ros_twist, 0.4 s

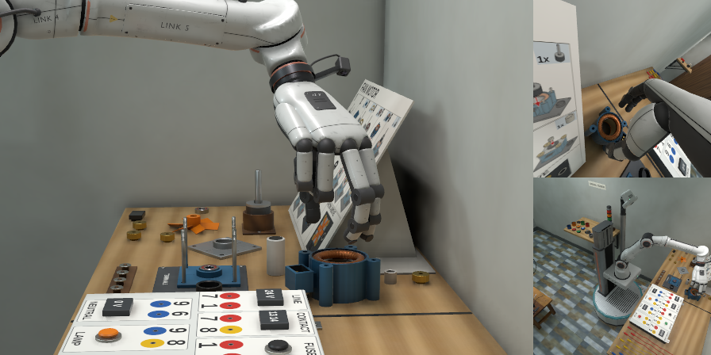R 726 109 109, 0 0 -100, 52 -85 0, 92, tips 21 10 176, 34 123 178, 9 123 178, -14 57 93, -30 56 84. Base. Camera 672 -1046 390, -4 98 -19, 100 4 0

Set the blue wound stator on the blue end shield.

twist: {linear: {x: 0.014, y: -0.002, z: -0.076}, angular: {x: 0.01, y: 0.01, z: -0.34}}
gripper: {position: 0.092}
thumb: {thumb_x: 0.000, thumb_y: 0.000, thumb_z: 0.000}
index: {index_x: 0.000, index_y: 0.000, index_z: 0.000}
middle: {middle_x: 0.000, middle_y: 0.000, middle_z: 0.000}
ring: {ring_x: 0.000, ring_y: 0.000, ring_z: 0.000}
little: {little_x: 0.000, little_y: 0.000, little_z: 0.000}
cmd_vel: {linear: {x: 0.000, y: 0.000}, angular: {z: 0.000}}
